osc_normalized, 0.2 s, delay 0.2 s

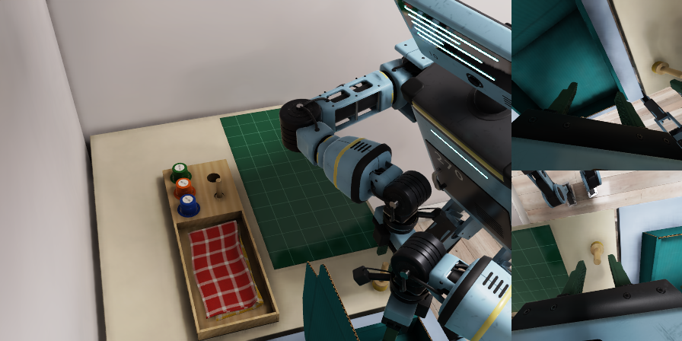R 346 48 101, 0 0 -100, 14 99 0, 42. L 451 196 131, 1 -1 -100, -81 -59 -1, 69. Base. Camera 946 557 1066, -34 -64 -69, -89 46 1

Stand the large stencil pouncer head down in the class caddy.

[0.003, 0.003, -0.075, 0.000, 0.000, 0.000, 0.24, 0.000, 0.000, 0.000, 0.000, 0.000, 0.000, -0.26, 0.000, 0.000, 0.000]
